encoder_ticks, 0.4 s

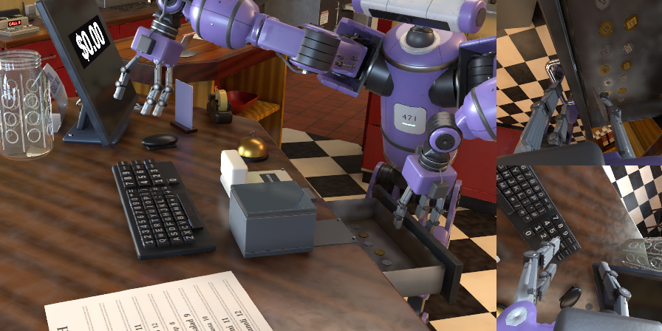R joints 130 16 94 94 95 86 93, 597 -517 309, 35 -21 -91, 3 -97 23, 85. L joints 138 74 -125 135 -73 47 -65, 367 111 84, -18 -18 -97, 70 -72 0, 58. Torso joints 446. Camera 1717 386 759, -81 -43 -39, -49 87 5
3527,2231,3116,3112,3132,3032,3109,85,3614,2893,621,3589,1214,2586,1305,58,446

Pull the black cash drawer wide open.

3526,2231,3117,3112,3133,3031,3109,85,3686,2969,659,3577,1326,2699,1231,85,447
